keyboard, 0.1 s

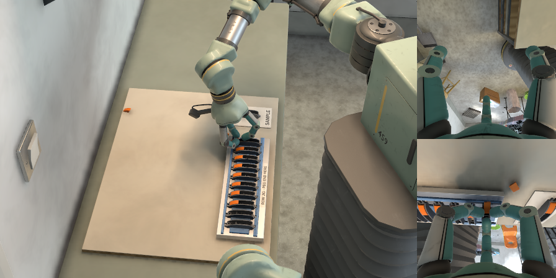R 72 1252 1231, 28 96 -6, 54 -10 83, 12, tips 0 -13 133, 13 8 133, -13 7 132. L 49 1007 497, 0 100 0, -31 0 95, 142, tips 0 82 147, 71 -41 147, -71 -41 147. Base. Camera 2113, -1 71 70, 100 1 0

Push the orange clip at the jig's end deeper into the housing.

R> r1 x3 thumb 0 -1 0
